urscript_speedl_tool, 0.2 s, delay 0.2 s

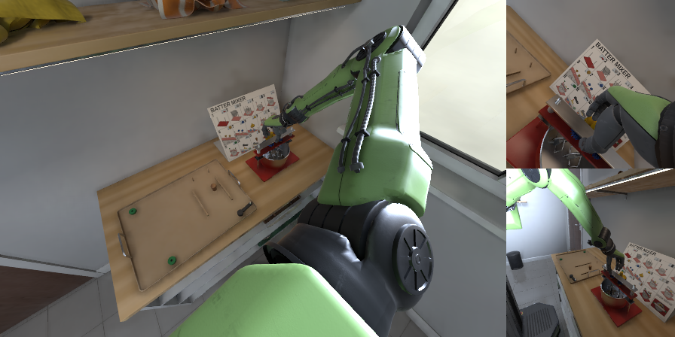R 87 543 600, 6 99 8, -71 -1 70, 42, tips 15 18 124, 23 75 125, 6 75 125, -10 40 66. Base. Head -41 53. Camera 739, 0 80 61, 100 0 0

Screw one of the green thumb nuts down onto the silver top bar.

speedl(in_tool([0.000, 0.000, -0.002, 0.00, 0.00, -0.03]), a=5)
rq_move(142)
set_thumb([0.000, 0.000, 0.000])
set_index([0.000, 0.000, 0.000])
set_middle([0.000, 0.000, 0.000])
set_ring([0.000, 0.000, 0.000])
set_base([0.000, 0.000, 0.00])
set_head([0.00, 0.00])
